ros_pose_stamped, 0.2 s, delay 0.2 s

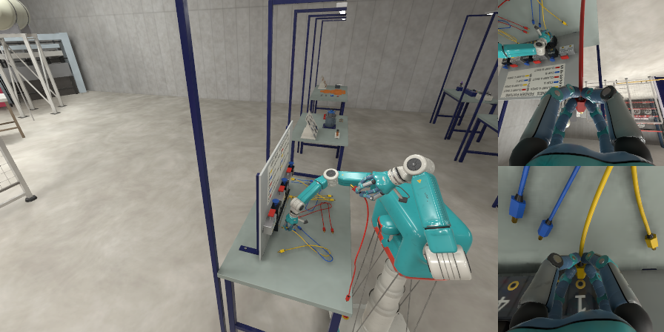R 598 -243 72, 20 -5 -98, 86 49 15, 12, tips 0 -9 123, 8 0 124, 0 16 123, -18 0 123. L 376 196 681, 60 -32 -73, -12 87 -48, 12, tips 0 9 121, 9 0 122, 0 -17 123, -17 0 123. Base. Camera 719 1002 1230, 9 -87 -48, -100 -9 -2
right_pose: {position: {x: 0.5976, y: -0.2430, z: 0.0722}, orientation: {x: 0.504, y: 0.858, z: 0.028, w: 0.098}}
right_gripper: {position: 0.0116}
right_thumb: {thumb_x: 0.0000, thumb_y: -0.0092, thumb_z: 0.1229}
right_index: {index_x: 0.0078, index_y: 0.0000, index_z: 0.1237}
right_middle: {middle_x: 0.0000, middle_y: 0.0158, middle_z: 0.1226}
right_ring: {ring_x: -0.0178, ring_y: 0.0000, ring_z: 0.1229}
left_pose: {position: {x: 0.3760, y: 0.1959, z: 0.6811}, orientation: {x: -0.136, y: 0.920, z: -0.220, w: 0.295}}
left_gripper: {position: 0.0123}
left_thumb: {thumb_x: 0.0000, thumb_y: 0.0089, thumb_z: 0.1209}
left_index: {index_x: 0.0094, index_y: 0.0000, index_z: 0.1219}
left_middle: {middle_x: 0.0000, middle_y: -0.0168, middle_z: 0.1227}
left_ring: {ring_x: -0.0167, ring_y: 0.0000, ring_z: 0.1225}
base: {forward: 0.0000, left: 0.0000, turn_left: 0.000}

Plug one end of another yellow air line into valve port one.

right_pose: {position: {x: 0.6065, y: -0.2470, z: 0.0730}, orientation: {x: 0.504, y: 0.859, z: 0.024, w: 0.087}}
right_gripper: {position: 0.0000}
right_thumb: {thumb_x: 0.0000, thumb_y: 0.0136, thumb_z: 0.1071}
right_index: {index_x: -0.0247, index_y: 0.0000, index_z: 0.0965}
right_middle: {middle_x: 0.0000, middle_y: -0.0143, middle_z: 0.1006}
right_ring: {ring_x: 0.0141, ring_y: 0.0000, ring_z: 0.1009}
left_pose: {position: {x: 0.3758, y: 0.1958, z: 0.6812}, orientation: {x: -0.136, y: 0.920, z: -0.219, w: 0.295}}
left_gripper: {position: 0.0000}
left_thumb: {thumb_x: 0.0000, thumb_y: -0.0091, thumb_z: 0.1079}
left_index: {index_x: -0.0187, index_y: 0.0000, index_z: 0.0998}
left_middle: {middle_x: 0.0000, middle_y: 0.0142, middle_z: 0.1007}
left_ring: {ring_x: 0.0143, ring_y: 0.0000, ring_z: 0.1006}
